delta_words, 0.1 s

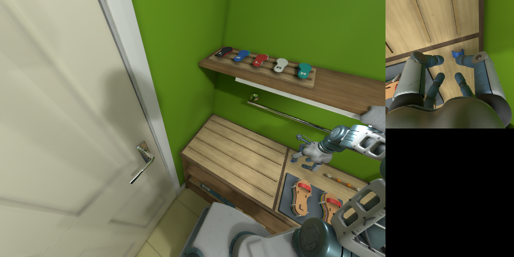R 593 644 315, 9 99 13, 100 -8 -5, 44, tips 0 -32 158, 31 0 157, 0 31 158, -31 0 157. Base. Camera 1496, 0 77 64, 100 0 0

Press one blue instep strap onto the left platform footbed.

R right 10 down 7 away 26 tipaway 1 ccw 6 tipright 2 close 1t500501500i500500500m500500500r500500500 B500500500
